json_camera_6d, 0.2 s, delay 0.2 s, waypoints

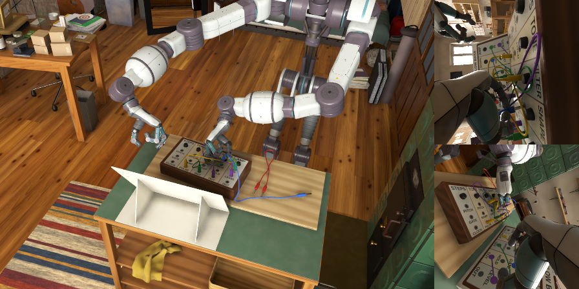R -281 8 1556, -9 98 19, 99 11 -6, 35, tips 23 20 140, 23 96 142, 9 54 93. L 28 67 1638, 39 89 -22, 84 -25 47, 0, tips 24 -43 134, 31 -69 137, 9 -56 79. Base. Camera 2044, 4 -75 -66
{"right": {"position": [-0.281, 0.008, 1.556], "rotation": [0.079, -0.182, 0.980, 0.993, 0.106, -0.061], "gripper": 0.035, "thumb": [0.023, 0.020, 0.140], "index": [0.023, 0.096, 0.142], "middle": [0.009, 0.054, 0.093]}, "left": {"position": [0.028, 0.067, 1.638], "rotation": [-0.370, 0.368, 0.853, 0.843, -0.253, 0.475], "gripper": 0.000, "thumb": [0.024, -0.043, 0.134], "index": [0.031, -0.069, 0.137], "middle": [0.009, -0.056, 0.079]}, "base": [0.000, 0.000, 0.000]}

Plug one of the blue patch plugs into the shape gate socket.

{"right": {"position": [-0.280, 0.009, 1.556], "rotation": [0.079, -0.183, 0.980, 0.993, 0.106, -0.061], "gripper": 0.035, "thumb": [0.023, 0.019, 0.140], "index": [0.023, 0.097, 0.141], "middle": [0.009, 0.055, 0.092]}, "left": {"position": [0.029, 0.067, 1.639], "rotation": [-0.360, 0.369, 0.857, 0.846, -0.259, 0.467], "gripper": 0.000, "thumb": [0.026, -0.063, 0.123], "index": [0.031, -0.049, 0.124], "middle": [0.009, -0.056, 0.079]}, "base": [0.000, 0.000, 0.000]}
